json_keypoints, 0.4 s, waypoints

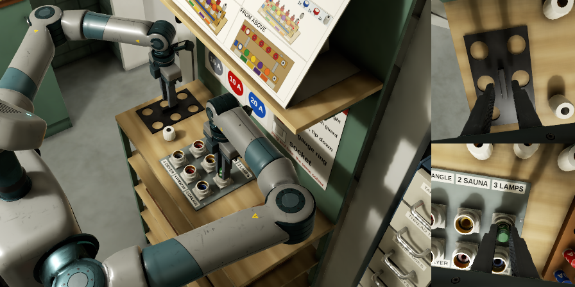R 564 -19 58, 0 0 -100, -5 -100 0, 20. L 598 324 54, 1 0 -100, -6 -100 0, 30. Base. Camera 54 -696 1202, 37 52 -77, 81 -59 -1
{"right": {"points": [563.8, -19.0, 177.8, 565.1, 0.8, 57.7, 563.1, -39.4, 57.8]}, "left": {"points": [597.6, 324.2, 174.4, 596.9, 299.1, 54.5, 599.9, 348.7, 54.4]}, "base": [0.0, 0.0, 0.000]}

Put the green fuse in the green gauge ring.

{"right": {"points": [564.2, -18.9, 177.7, 565.9, 10.9, 57.6, 562.8, -49.3, 57.8]}, "left": {"points": [597.8, 324.1, 174.4, 597.0, 299.2, 54.4, 600.0, 348.7, 54.4]}, "base": [0.1, 0.2, 0.000]}
